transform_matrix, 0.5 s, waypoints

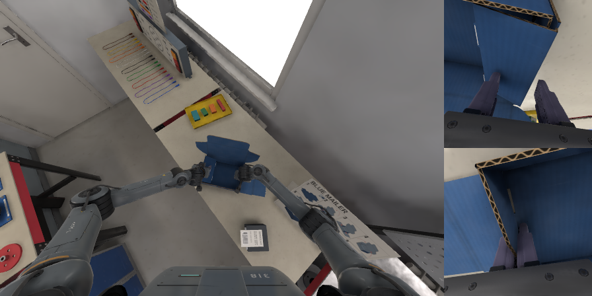R 377 -121 20, 5 -1 -100, 24 97 0, 7. L 435 104 88, 45 -11 -88, 23 97 0, 54. Base. Head 0 69. Camera 216 0 966, 36 0 -93, 0 -100 0
right matrix: -0.969 0.241 0.054 0.377 0.241 0.970 -0.013 -0.121 -0.056 0.000 -0.998 0.020; gripper: 0.007
left matrix: -0.861 0.229 0.455 0.435 0.201 0.973 -0.110 0.104 -0.468 -0.003 -0.884 0.088; gripper: 0.054
base: 0.000 0.000 0.000
head: 0.000 1.200

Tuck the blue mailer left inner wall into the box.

right matrix: -0.970 0.242 -0.032 0.375 0.242 0.970 0.004 -0.123 0.032 -0.004 -0.999 0.012; gripper: 0.000
left matrix: -0.861 0.239 0.450 0.434 0.206 0.971 -0.122 0.104 -0.466 -0.012 -0.885 0.088
base: 0.000 0.000 -0.001
